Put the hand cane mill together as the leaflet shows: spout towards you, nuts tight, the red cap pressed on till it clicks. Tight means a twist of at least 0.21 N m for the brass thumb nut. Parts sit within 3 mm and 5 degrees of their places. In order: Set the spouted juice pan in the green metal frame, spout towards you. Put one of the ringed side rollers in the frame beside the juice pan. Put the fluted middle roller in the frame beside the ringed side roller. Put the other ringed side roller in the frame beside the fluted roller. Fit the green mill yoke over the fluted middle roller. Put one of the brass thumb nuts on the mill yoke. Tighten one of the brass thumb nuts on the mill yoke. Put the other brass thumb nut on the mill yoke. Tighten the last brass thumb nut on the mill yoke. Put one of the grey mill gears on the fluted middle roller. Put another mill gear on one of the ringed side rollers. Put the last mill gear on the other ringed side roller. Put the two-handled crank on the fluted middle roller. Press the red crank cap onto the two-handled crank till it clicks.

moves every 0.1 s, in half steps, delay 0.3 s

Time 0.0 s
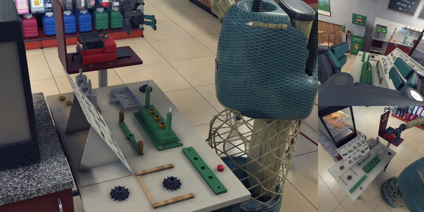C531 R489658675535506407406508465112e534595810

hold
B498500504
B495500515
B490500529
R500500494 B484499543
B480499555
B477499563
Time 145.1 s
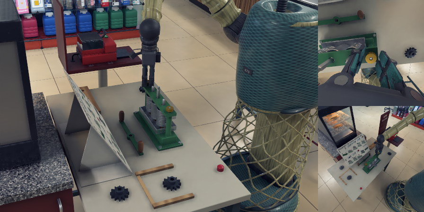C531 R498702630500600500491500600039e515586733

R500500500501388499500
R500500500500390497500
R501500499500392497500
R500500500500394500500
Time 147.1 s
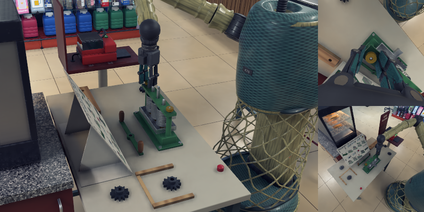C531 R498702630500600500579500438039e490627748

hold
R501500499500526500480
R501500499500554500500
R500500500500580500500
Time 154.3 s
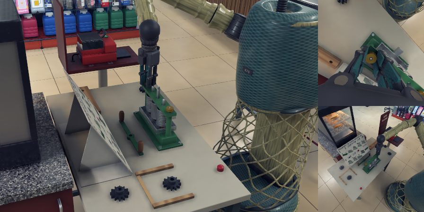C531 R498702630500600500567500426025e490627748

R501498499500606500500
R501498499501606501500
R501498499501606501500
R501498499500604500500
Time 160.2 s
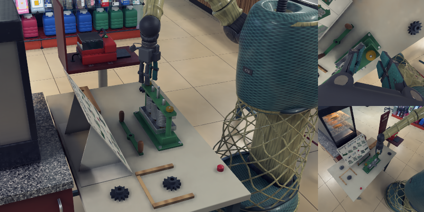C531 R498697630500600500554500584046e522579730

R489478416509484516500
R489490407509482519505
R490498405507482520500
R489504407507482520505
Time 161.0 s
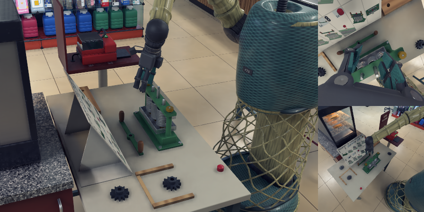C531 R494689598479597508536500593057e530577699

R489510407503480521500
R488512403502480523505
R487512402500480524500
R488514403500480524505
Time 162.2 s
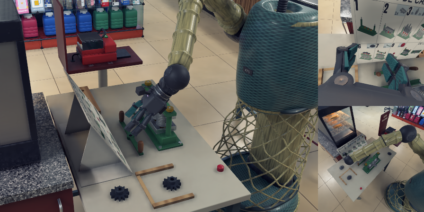C531 R486696536436577496493500600077e546600646

R489526410495484518500e490588456
R489536422495490512500e491592457
R491550436495494507500e486598461
R493566453e488596468
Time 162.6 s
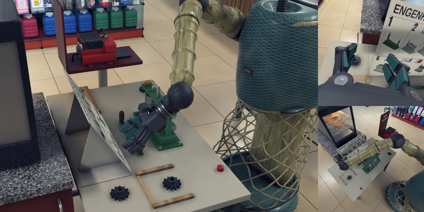C531 R483700516427567485479499598080e541617636

R494570473
R498562489
R500544497
R500532500e490526498
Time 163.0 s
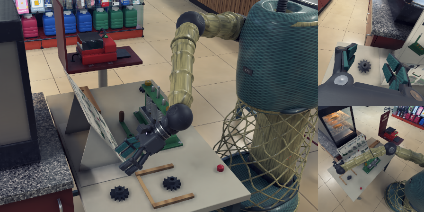C531 R481712503425564482477500597080e539638628

Re489516502
R499504501
hold
R500500500
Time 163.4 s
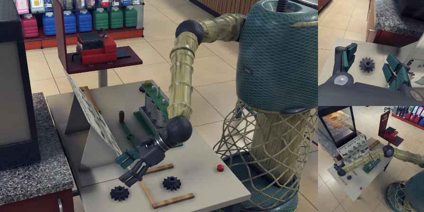C531 R481721502425563481476500597080e539646626

R497502500500500500487
R492512500
R486522499500502500475
R483538499
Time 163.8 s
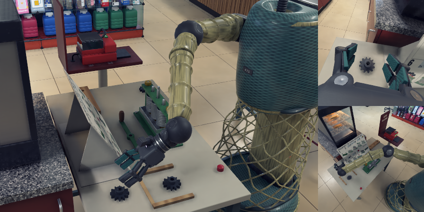C531 R481721502425563481476501597080e538647626

R483548499501502501500
R489546499
R497536500
R500522500
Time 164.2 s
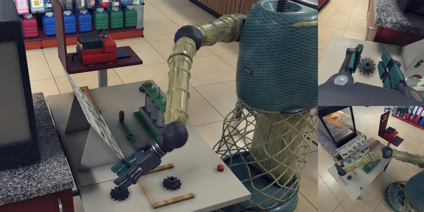C531 R478727502425563482477500597052e538652625

R500514500
hold
R503502500
R501498501500500500463
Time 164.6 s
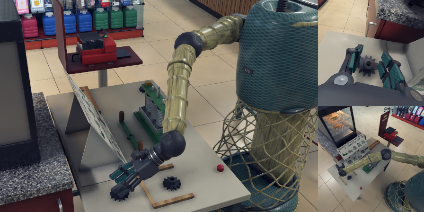C531 R477734502424563483478500597052e538658623

hold
R500500500
hold
hold
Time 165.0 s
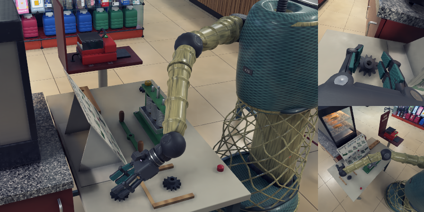C531 R477735502424563483478500597046e539658623

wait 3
R500484500
R500462500
R500428500
R501404501
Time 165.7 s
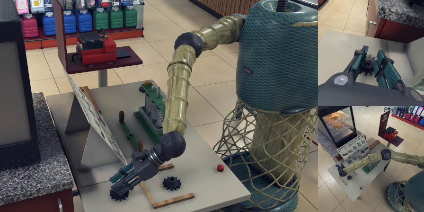C531 R477735502424563483478500597027e539658623

R500390506
R502394511
R506404522500498500500
R511412533
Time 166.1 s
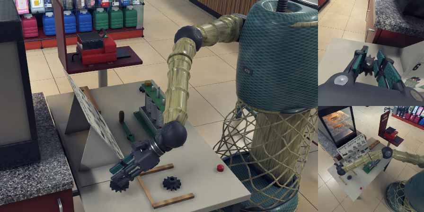C531 R477721502424563483477500597027e538650625

R513422547500498500500
R517430560500498500500e483408559
R520442573500496500500
R524452583
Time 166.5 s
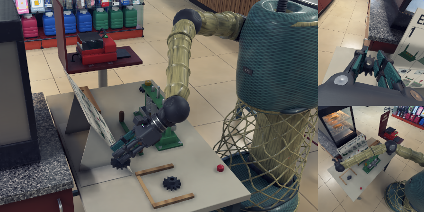C531 R478701506424563482476500597027e535634632

R526464592501496499500
R529470595501496499500
R530472599501496499500
R529474598501496499500
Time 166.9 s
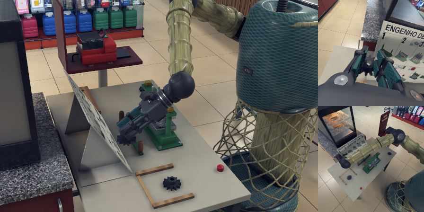C531 R483688521425562479474501596027e531614647

R529478598501496499500
R529480598501496499500
R530480599500496500500
R530480599500496500500
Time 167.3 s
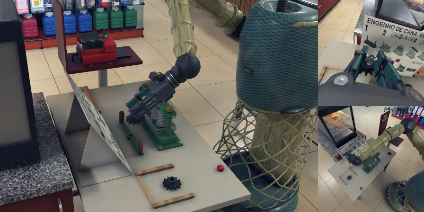C531 R490682542426562476470500595027e527599666

R529484598501496499500
R529486598501496499500
R526486595501496499500
R526486592501496499500
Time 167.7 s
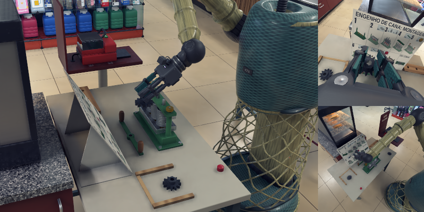C531 R496678563426562473466501594027e525588685

R526490592501496499500
R528498594
R525512582500498500500
R521528565
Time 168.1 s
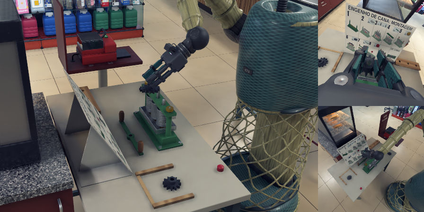C531 R502675584428563470462500593027e524581704

R511534539
R506530519
R503516506
hold
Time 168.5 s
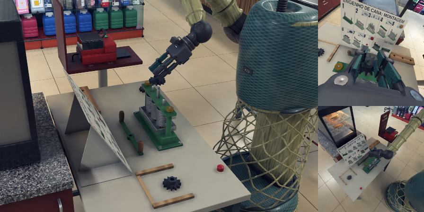C531 R508677601429562468460501592027e523579718

hold
R503500500
R504502502500502500500
R505506503
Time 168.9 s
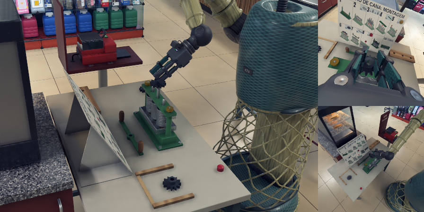C531 R508681604429563469461500592027e522580718

R506508500500502500500
R503508500
R501508499
R500510500
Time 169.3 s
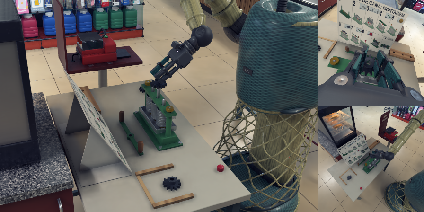C531 R509682604428563470462500592027e522580717

R500510500
R501508501
R503508500
R503510500
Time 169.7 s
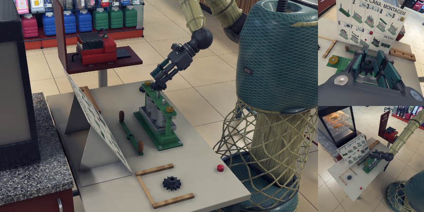C531 R509684604428563470462500592027e522581716

R500510500
R500510500
R501510501
R500510500
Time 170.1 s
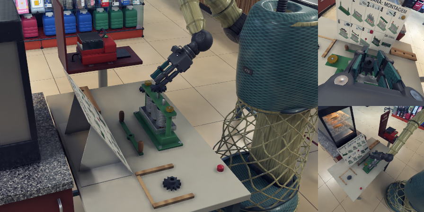C531 R509687604428563470462500592027e521581715

R500508500
R501508501
R501508501
R500510500e502500490
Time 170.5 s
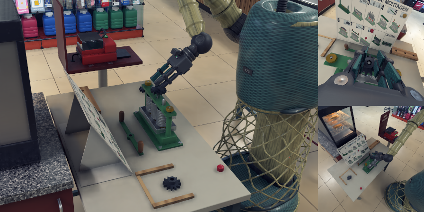C531 R509689604428563470462500592027e520583713

R501510499
R503508500
R501508501
R500510500
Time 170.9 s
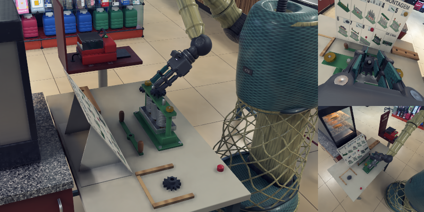C531 R509692604428563470462500592027e520583712

R501510499
R501510499
R501508501
R501508501
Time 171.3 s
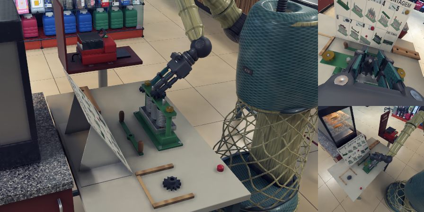C531 R509694604428563470462500593027e519584711

R500508500
R500510500
R500498500
hold
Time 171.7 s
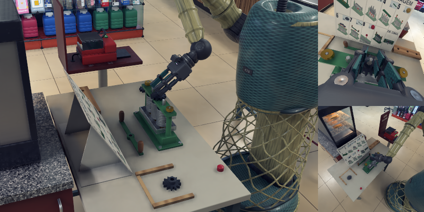C531 R509696604428563470462500592027e518585709

hold
hold
hold
hold
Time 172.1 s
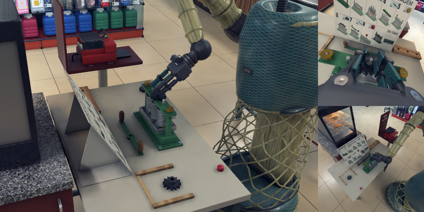C531 R509696604428563470462500592027e518585709

R501498501500500500519
R500500500
hold
hold
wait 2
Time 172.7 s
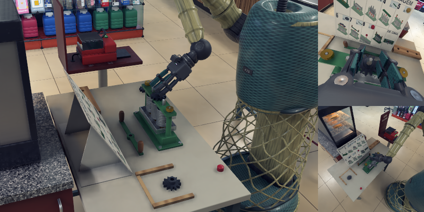C531 R509696604428563470462500592046e518585709

R503492500
R503484500
R500474500
R499466499
R502458493
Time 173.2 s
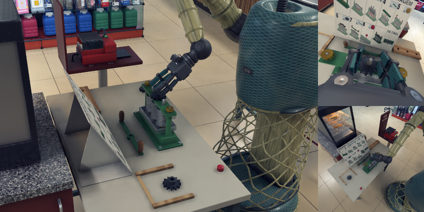C531 R509695604428563470462500592046e518585709

R505452485500498500500
R506452465500496500500
R509458447500492500503
R512482430500490500500
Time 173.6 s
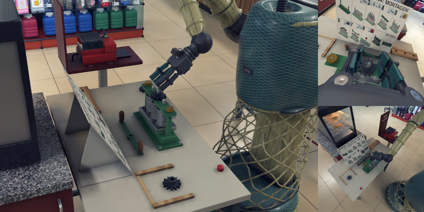C531 R509687603428563470462500592046e521582713

R516502422500488500509
R516518422500486500500
R513524424500486500505
R514526426500486500500
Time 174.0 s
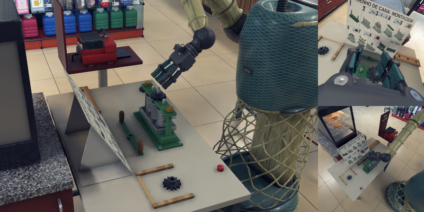C531 R511681591430563466456500590052e524580709

R514528426500486500507
R517532423500486500500
R517532420499486499506
R514536417499484499500
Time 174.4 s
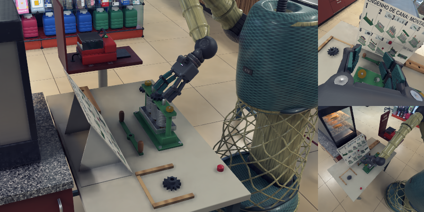C531 R514686574434564460448499585064e523584696

R514540417500484500505
R516546422500486500500
R515548424499486499500
R514552426499486499500
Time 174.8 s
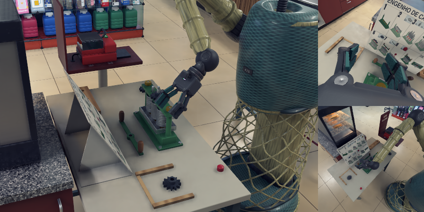C531 R517693557439564453439500579076e523591682

R512558427500486500500
R514562423500486500500e506554435
R516564422500486500500e509556435
R515562424497490500500e510558437
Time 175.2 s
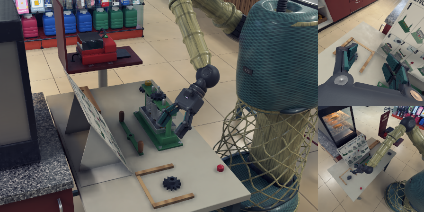C531 R520704540444565448432500573078e522601668

R514556431497492500500e512558441
R511540452
R506524473500498500500
R502510490
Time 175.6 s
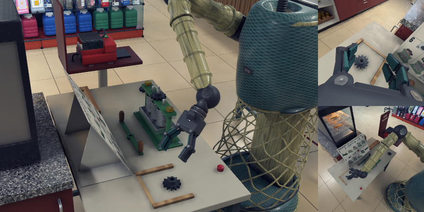C531 R523717523449565444426500567078e525613654

hold
hold
hold
R495518497500500500482
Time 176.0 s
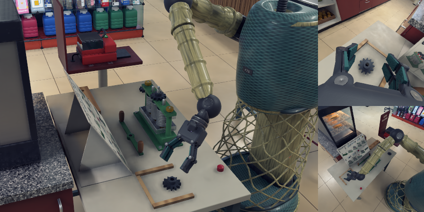C531 R524722518450565443425500566078e526620648

R489536491500498500474
R489552491
R495554494
R500542497
R500526500
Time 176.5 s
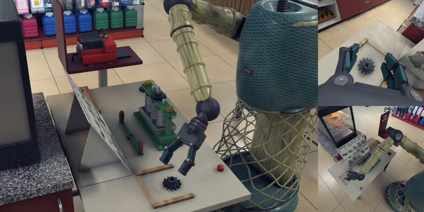C531 R523725517450565443425500566060e526623646

R499512501
hold
hold
R500498500500500500463
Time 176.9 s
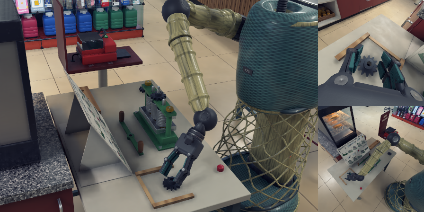C531 R522735516450565443424500565052e524629644

R500500500
hold
hold
hold
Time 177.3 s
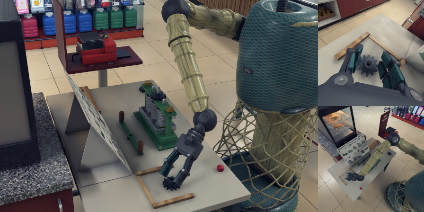C531 R522735516450565443424500565050e524630644

hold
R501496501
R501490501
R500480500
R500470503
R499462511
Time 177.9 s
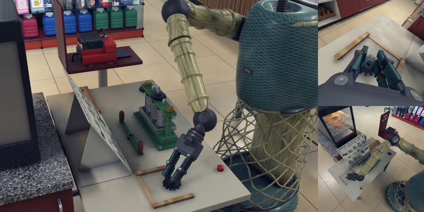C531 R522735516450565443424500565027e524630644

R499454523500502500500
R496440541
R494430559500504500500e493434552
R491428567500506500500e496430558
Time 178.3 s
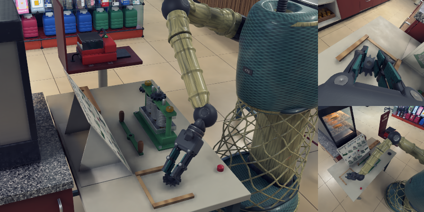C531 R522730517450565443424500565027e524626646

R492430566500506500500
R492430566500506500500
R489428569501506501500
R491430567501506501500
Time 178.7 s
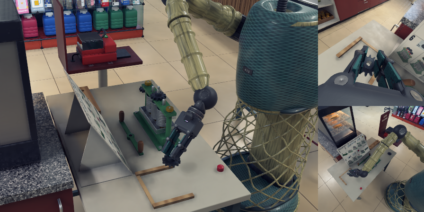C531 R521716528449565444426500567027e523613657

R492434566501508499500
R492434566501508499500
R491432570500506500500
R492436575500506500500
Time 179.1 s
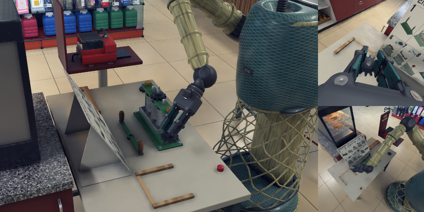C531 R519701543446565446429500570027e521600671

R490444576501508501500
R490456582501508501500e507460574
R491470589500508500500e504466580
R490484590501508499500
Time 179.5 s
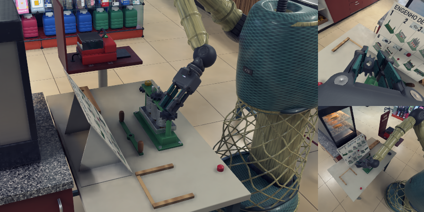C531 R518687558444565448432500573027e521590688

R488500586501508499500
R489520574
R493534560
R495534539
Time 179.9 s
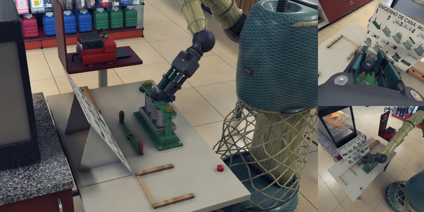C531 R516680577442565451436500577027e522583704

R499524517
hold
R501502499501502501500
hold
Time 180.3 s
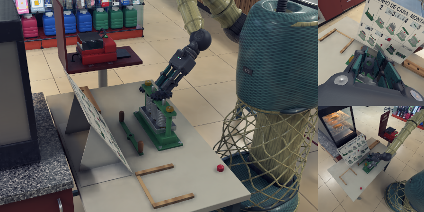C531 R514686590441565452438500578027e518584714

hold
hold
R501504501
R503508500
